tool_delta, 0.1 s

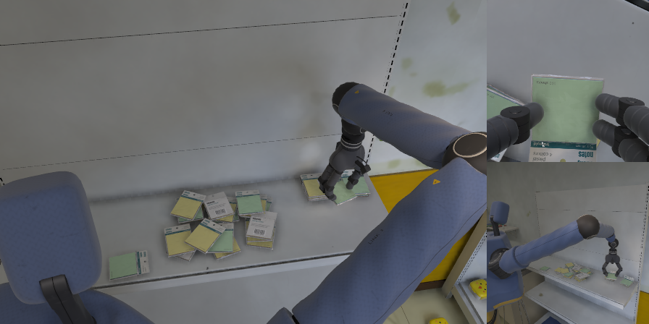R 300 975 944, -1 100 0, -89 -1 -46, 52, tips 0 -37 176, 15 38 178, -15 38 178. Base. Camera 1082, 0 67 74, 100 1 0

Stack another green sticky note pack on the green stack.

R492452507501500518485t500509498i500494499m500494499 B500500500
